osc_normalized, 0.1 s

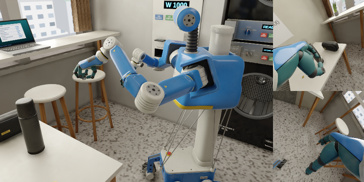R 385 -267 77, -21 0 -98, 98 0 -21, 96, tips 15 -12 123, 21 106 124, 4 106 125. L 635 166 293, 28 -15 -95, -91 -36 -21, 11, tips 17 -29 107, 18 -64 108, 7 -45 64. Base. Camera 445 1162 679, -6 -91 -42, -100 7 0

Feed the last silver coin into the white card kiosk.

[0.000, -0.002, -0.001, 0.000, 0.000, 0.000, -1.00, 0.000, 0.000, 0.000, 0.000, 0.000, 0.000, 0.000, 0.000, 0.000, 0.016, -0.128, 0.072, -0.083, -0.017, 0.047, 1.00, 0.000, 0.000, 0.000, 0.000, 0.000, 0.000, 0.000, 0.000, 0.000, 0.000, 0.000, 0.000]
